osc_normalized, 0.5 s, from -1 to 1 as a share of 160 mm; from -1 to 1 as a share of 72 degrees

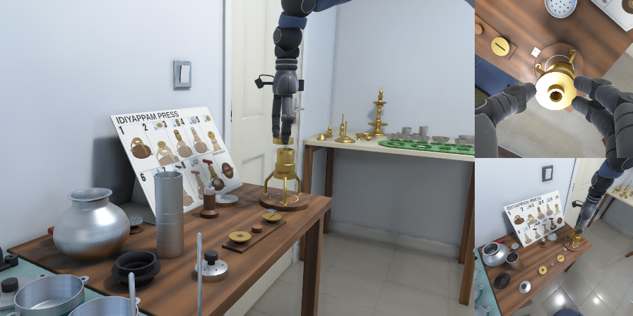R 656 -323 208, 0 1 -100, 59 -81 -1, 48, tips 0 -35 176, 15 35 178, -15 36 178. Base. Camera 183 575 355, 56 -80 -21, -82 -58 1

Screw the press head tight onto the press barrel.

[-0.007, -0.074, -0.007, -0.002, -0.001, 0.023, 0.56, 0.000, 0.000, 0.000, 0.000, 0.000, 0.000, 0.000, 0.000, 0.000, 0.000, 0.000, 0.000]
